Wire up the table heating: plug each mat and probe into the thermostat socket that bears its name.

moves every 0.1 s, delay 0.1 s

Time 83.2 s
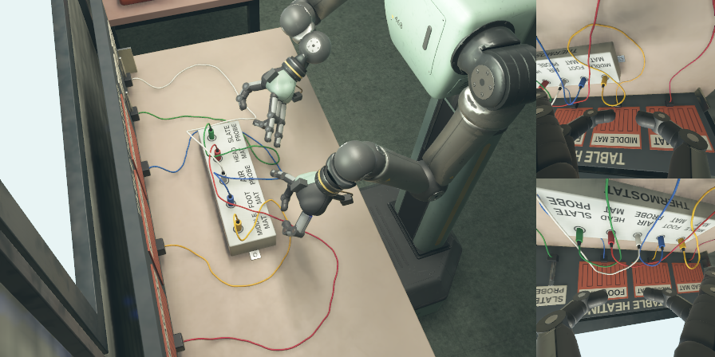C555 R483757472430556455554500416045t500468629i523603629m500530630r477603629e522756569 L506756400443582496508500400025t500522629i523397629m500479631r477397629e592772435

hold
hold
R502498500
hold
hold
hold
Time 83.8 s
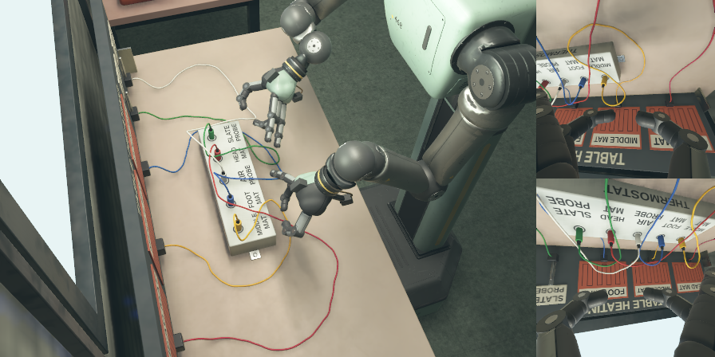C555 R483757472430555455554500416045t500468629i523603629m500530630r477603629e522756569 L505757400443582496508500400025t500522629i523397629m500479631r477397629e592772435

hold
hold
hold
hold
hold
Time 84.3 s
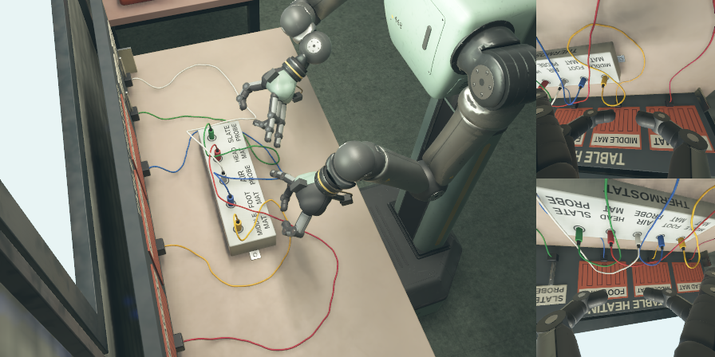C555 R483757472430555455554500416045t500468629i523603629m500530630r477603629e522756569 L505757400443582496508500400025t500522629i523397629m500479631r477397629e592772435

hold
hold
hold
hold
hold
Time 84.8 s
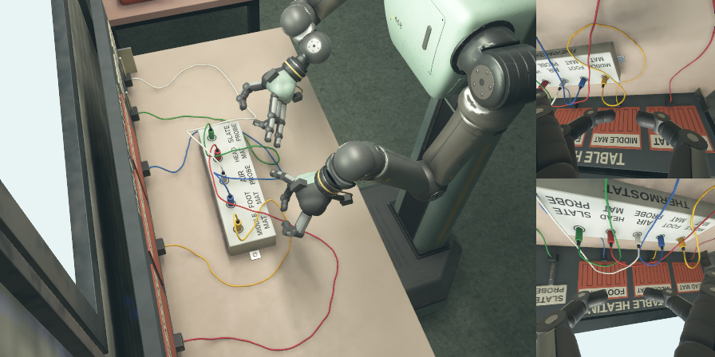C555 R483757472430555455554500416045t500468629i523603629m500530630r477603629e522756569 L505757400443582496508500400025t500522629i523397629m500479631r477397629e592772435

done
